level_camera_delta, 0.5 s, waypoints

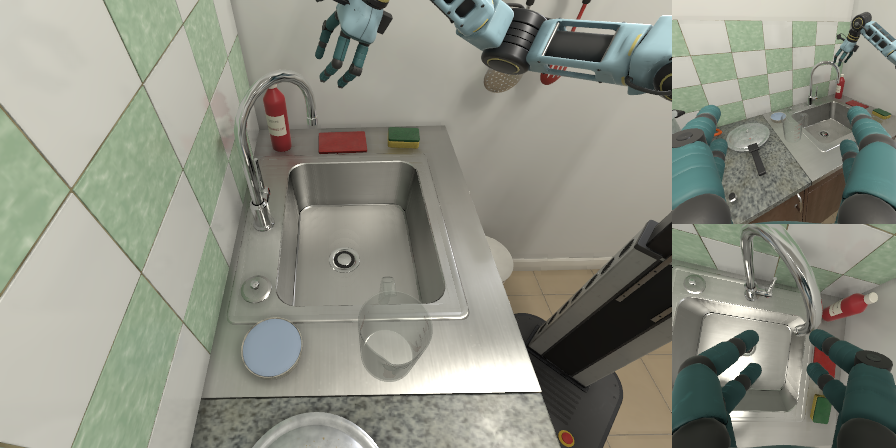R -15 311 643, -48 87 12, -15 -21 97, 45, tips 19 -31 131, 19 31 131, -19 31 131, -19 -31 131. L 505 249 -15, -89 10 45, 45 5 89, 112, tips 19 66 131, 19 -66 131, -19 -66 131, -19 66 131. Camera 1582, -2 77 64, 100 2 0

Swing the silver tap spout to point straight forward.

R452563552510511493501t500500500i500500500m500500500r500500500 L500500499500500500500
